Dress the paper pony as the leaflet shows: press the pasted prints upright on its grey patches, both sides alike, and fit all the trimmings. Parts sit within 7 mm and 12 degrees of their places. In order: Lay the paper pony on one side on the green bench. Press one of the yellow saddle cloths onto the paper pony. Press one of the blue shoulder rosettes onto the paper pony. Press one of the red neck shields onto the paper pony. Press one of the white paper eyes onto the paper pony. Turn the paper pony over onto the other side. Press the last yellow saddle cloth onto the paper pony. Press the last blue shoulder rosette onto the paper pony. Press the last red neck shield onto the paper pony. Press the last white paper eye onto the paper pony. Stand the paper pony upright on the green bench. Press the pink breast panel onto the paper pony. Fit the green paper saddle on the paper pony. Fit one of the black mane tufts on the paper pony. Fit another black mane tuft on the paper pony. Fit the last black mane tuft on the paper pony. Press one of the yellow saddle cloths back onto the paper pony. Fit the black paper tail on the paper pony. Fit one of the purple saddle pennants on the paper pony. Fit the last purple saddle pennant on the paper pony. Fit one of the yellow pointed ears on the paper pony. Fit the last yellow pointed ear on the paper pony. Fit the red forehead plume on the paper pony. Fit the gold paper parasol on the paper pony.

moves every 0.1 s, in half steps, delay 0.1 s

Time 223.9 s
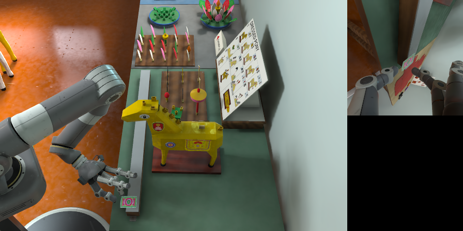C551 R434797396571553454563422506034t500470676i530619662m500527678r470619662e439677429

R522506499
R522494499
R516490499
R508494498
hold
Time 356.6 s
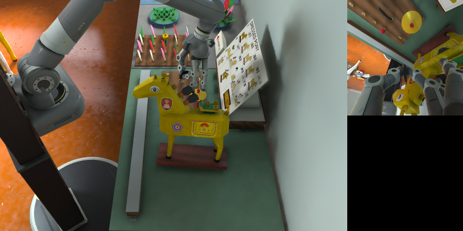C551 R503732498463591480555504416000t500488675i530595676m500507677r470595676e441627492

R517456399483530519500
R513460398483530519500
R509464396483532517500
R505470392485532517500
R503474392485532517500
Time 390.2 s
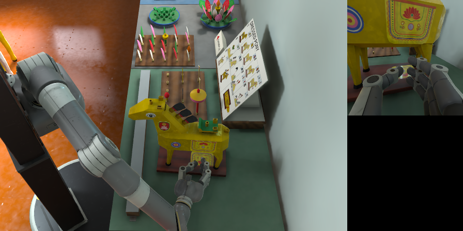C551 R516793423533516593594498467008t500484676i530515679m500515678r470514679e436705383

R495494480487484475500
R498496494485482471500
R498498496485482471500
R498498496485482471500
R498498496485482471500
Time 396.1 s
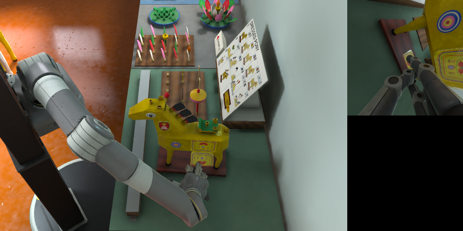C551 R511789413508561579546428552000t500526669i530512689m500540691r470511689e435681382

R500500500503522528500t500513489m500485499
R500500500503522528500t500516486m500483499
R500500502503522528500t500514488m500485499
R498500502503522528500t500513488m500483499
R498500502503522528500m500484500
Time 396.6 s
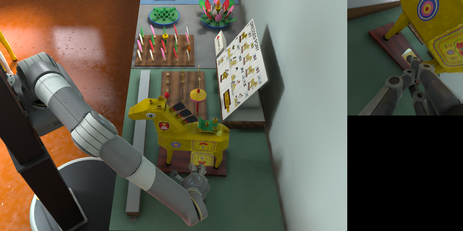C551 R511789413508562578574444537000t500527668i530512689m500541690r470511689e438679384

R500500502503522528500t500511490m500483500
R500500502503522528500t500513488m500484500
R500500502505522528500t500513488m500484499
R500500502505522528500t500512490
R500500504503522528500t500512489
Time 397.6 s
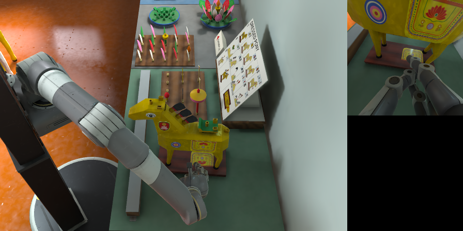C551 R510789414508561579600492496000t500528668i530512689m500541690r470511689e443676390

R500498506505522528500t500510491m500481498
R500500506503522528500t500511490m500483499
R500500504503522528500t500512489m500481499
R500500506505522528500t500511490m500484500
R500500506505522528500t500513488m500481499
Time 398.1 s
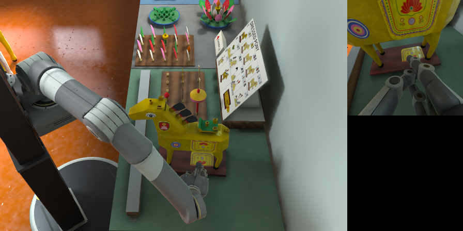C551 R510789416508561579595520475000t500528668i530512689m500541690r470511689e446675393

R500498506505522528500t500511490m500484500
R500498508503520528500t500512489m500483499
R502500508503522528500t500510491m500484499
R500500508505522528500t500511490
R500498508505522528500t500515487m500483498
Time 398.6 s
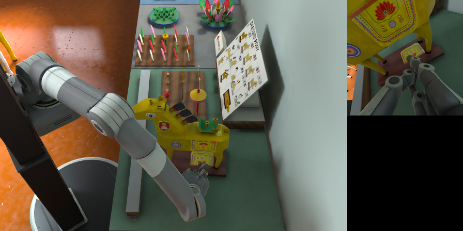C551 R511789418508560579578545458000t500527668i530512689m500541691r470511689e449674396

R500500508505522530500t500511491m500484498
R502500510505520528500t500511491m500483498
R500500510505520528500t500512490m500484499
R500498510505522528500t500510492
R499498512505522530500t500510491
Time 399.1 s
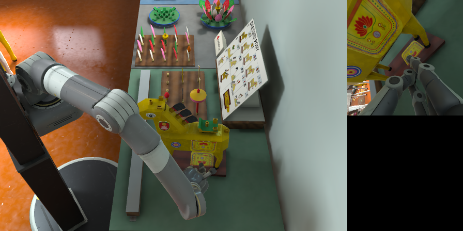C551 R511789420508559581553566447000t500528668i530512689m500541690r470511689e452673400

R499500514505520530500t500511490m500482499
R499500512505520528500t500513488m500484500
R499500514505520528500t500510490
R499500512505520528500t500511490
R501498514505522528500t500512489
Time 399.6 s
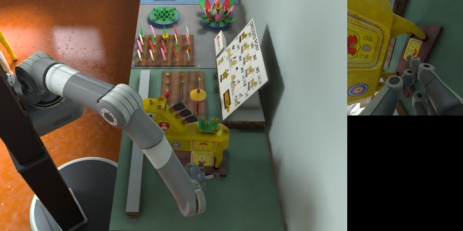C551 R510789423508558581521579442000t500528668i530512689m500542691r470511689e455673404

R501502518505520528500t500511491m500483499
R501510524505516524500t500513489
R501518530503510516500t500512491
R503520530502506508500t500511492m500484498
R503516522m500483498
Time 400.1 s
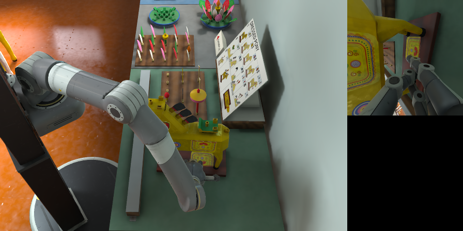C551 R511791430508556582495583444000t500527668i530512689m500541691r470511689e458674409

R502508510t500512490
Rt500510492m500484499
Rt500510491
Rt500511489m500481499
R500502500t500510491m500484500
R500504502t500511490m500483499
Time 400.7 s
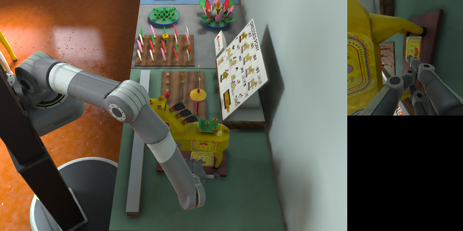C551 R511793432508556582494583444000t500528667i530512689m500542690r470511689e459675410

R500506504
R502506504t500512489
R502506502t500510492m500484499
Rt500511491m500482498
Rt500509493m500483498
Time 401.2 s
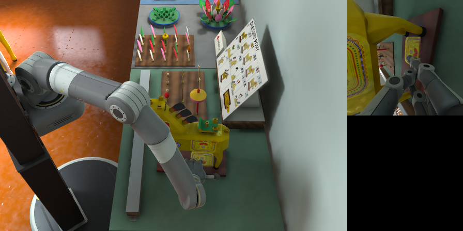C551 R511794432508556582494583444000t500528668i530512689m500541690r470511689e459676410

Rt500511491m500482498
Rt500512489m500481498
Rt500511490m500484500
Rm500485500
R498492494t500510491
R495480480t500511490
R492472466502500500500t500509492m500482499
R490470455504500498500m500484499
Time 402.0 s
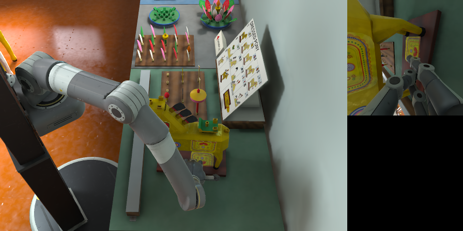C551 R511792429508556582494583444000t500529667i530512689m500543690r470511689e458675410

R490474454506500498500t500512490m500482499
R492480462t500510492m500484499
R495488478t500511491m500483498
R498496492t500509493m500484498
Rt500511491m500482498
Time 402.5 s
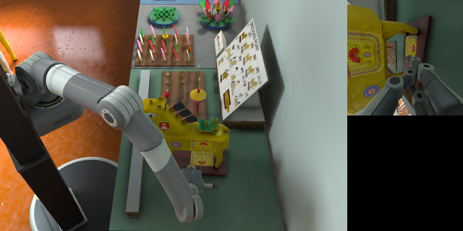C551 R509786420509554584495584447000t500529667i530512689m500541690r470511689e455674404

R500500500t500512490m500484499
Rt500509492
Rt500490503i500506500m500512498r500506501
Rt500486504m500510498
Ri500503500
Rt500488504i500497499m500509498r500506500
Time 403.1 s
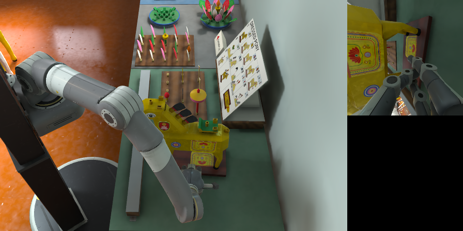C551 R509786420509553584495584447005t500521669i530516689m500549688r470516690e455674404

Rt500488503i500495498m500508498r500506500
Rt500489503m500507498r500503500
Rt500489502i500496498m500507498r500497499
Rt500489502i500495498m500507498r500494499
Rt500490502i500495498m500506498
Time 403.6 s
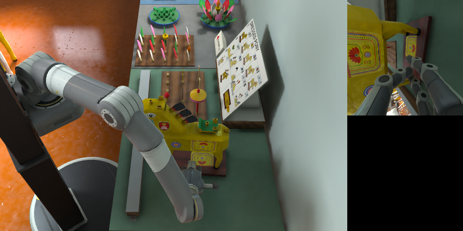C551 R509786420509553584495584447031t500506673i530510686m500560685r470519690e455674404

Rt500490501i500495498m500506498r500496499
Rt500490501i500496498m500503498r500498499
Rt500490501i500497498
Rt500491500i500497498m500498499r500498499
R500500500500496496500t500491500i500497498m500497499r500497499
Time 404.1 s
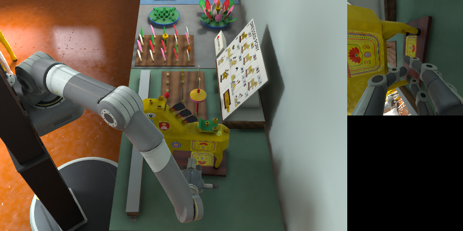C551 R509786420509553584495584447050t500492675i530503683m500565683r470513688e455674404

R500502500499492488500t500491500i500497498m500496499r500497499
R500506500499486480500t500493499i500497498m500496499r500497499
R500506500497482472500t500497499i500497498m500495499r500497499
R500506500497480468500t500500498i500497497m500495499r500498499
R500506502497480470500t500502498i500497497m500495499r500498499
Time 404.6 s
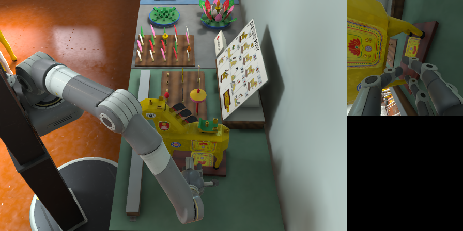C551 R509787420508553584516583446053t500482674i530498680m500558681r470509687e453675402

R500508502495480470500t500501499i500497497m500495499r500498499
R500506500495480468500t500499501i500496497m500495499r500498499
R500504500497480468500t500497502i500496497m500495499r500498498
R500506500495482470500t500496502i500496497m500495499r500498498
R502506500495482470500i500497497m500496499r500497498
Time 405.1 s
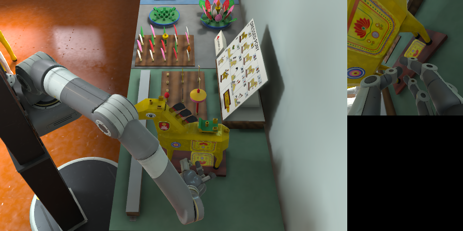C551 R509789420508553584550571450046t500481675i530493675m500551680r470505684e451677398

R500506502495480468500i500497497m500496499r500496498
R500506500497480468500i500497497r500496497
R500506500497480470500i500497497r500496498
R500506500495480470500i500497497r500496498
R502506502495480468500i500497497r500496497
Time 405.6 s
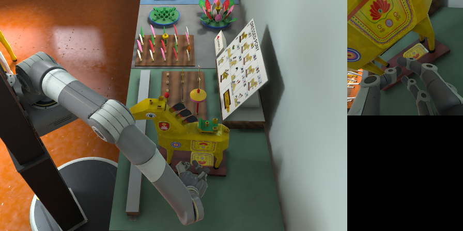C551 R509791420508554584577550461044t500479675i530488670m500547679r470500681e448679395

R500506500497480468500i500498497
R500506500497480470500i500498497r500497498
R500506500495480470500i500498497r500497497
R500506502495480470500i500498497r500497497
R500506502497480470500i500498497r500497497
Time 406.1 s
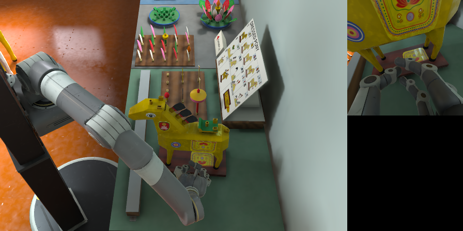C551 R509793420508554584594523476044t500479675i530484666m500547679r470494677e446681392

R500508500497480468500i500498497r500497497
R500506500497480468500i500498497r500497497
R500506500495482470500i500498497r500497497
R502506500495482472500i500498497r500497497
R500506500497484474500i500498496r500497497
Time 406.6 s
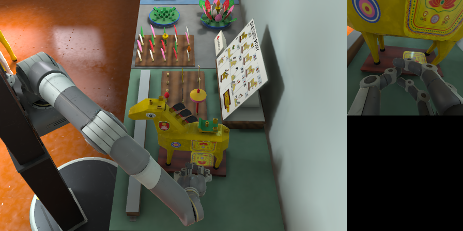C551 R509795421508554583600493494044t500479675i530481661m500547679r470490672e443683389

R502502502499488480500r500497497
R500502500499490486500i500498496r500497497
R500502500498494492500i500499496r500497497
Ri500499496r500498497
R500500500500500498500i500499496r500498497
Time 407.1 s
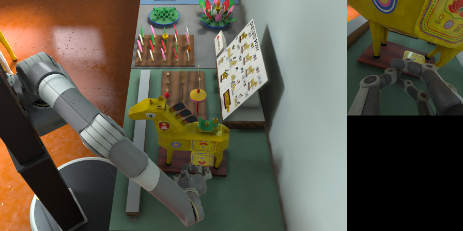C551 R510796421508554584598479504044t500479675i530478655m500547679r470485668e442685387

Ri500498496r500498497
Ri500498496r500498497
Ri500509508r500498497
Ri500509508r500498497
Ri500509508r500498497
Ri500510507r500498497
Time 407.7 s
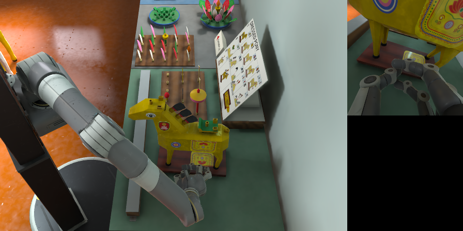C551 R510796421509554584597478504044t500479675i530483657m500547679r470482662e442685387

Ri500510507r500498497
Ri500510507r500498497
Ri500510507r500499497
Ri500511506r500499497
Ri500511506r500499497
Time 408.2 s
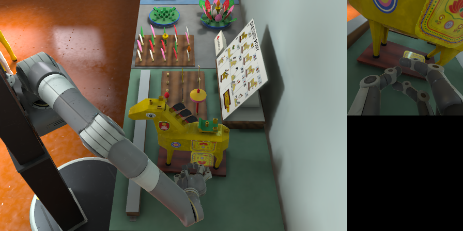C551 R510796421509554584597478504044t500479675i530496667m500547679r470479658e442685387

Ri500511505r500499496
Ri500512505r500499496
Ri500512505r500499496
Ri500511504r500498496
R502502508i500510503r500498496
